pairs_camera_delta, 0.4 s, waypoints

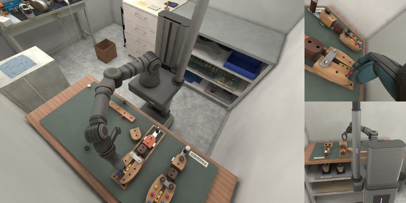R -138 286 631, -7 57 82, 62 67 -41, 8, tips 13 27 104, 18 48 106, 3 46 105. Base. Camera 773, 7 -57 -82

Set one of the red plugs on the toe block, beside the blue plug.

position x=-1 y=+3 z=+6 rotation rx=+1.2 ry=-0.4 rz=+0.4 grip=-8 thumb thumb_x=+1 thumb_y=+8 thumb_z=-2 index index_x=-1 index_y=-6 index_z=-2 middle middle_x=+0 middle_y=-3 middle_z=-1 | base forward=+0 left=+0 turn_left=+0.0
